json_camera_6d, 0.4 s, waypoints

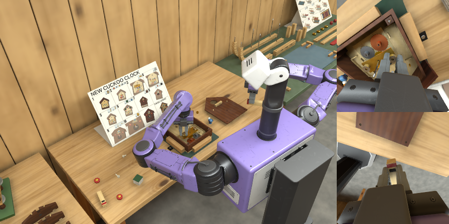R 432 -64 1677, 5 76 64, 32 -62 71, 19. L 76 101 1618, 5 77 64, -100 3 3, 17. Base. Camera 2031, -5 -77 -64
{"right": {"position": [0.432, -0.064, 1.677], "rotation": [-0.946, -0.167, 0.278, 0.320, -0.624, 0.713], "gripper": 0.019}, "left": {"position": [0.076, 0.101, 1.618], "rotation": [-0.006, 0.638, -0.770, -0.999, 0.032, 0.034], "gripper": 0.017}, "base": [0.000, 0.000, 0.000]}

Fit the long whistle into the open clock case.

{"right": {"position": [0.432, -0.065, 1.677], "rotation": [-0.949, -0.163, 0.270, 0.311, -0.626, 0.715], "gripper": 0.000}, "left": {"position": [0.077, 0.101, 1.618], "rotation": [-0.657, 0.503, -0.562, -0.753, -0.397, 0.525], "gripper": 0.000}, "base": [0.000, 0.000, 0.000]}
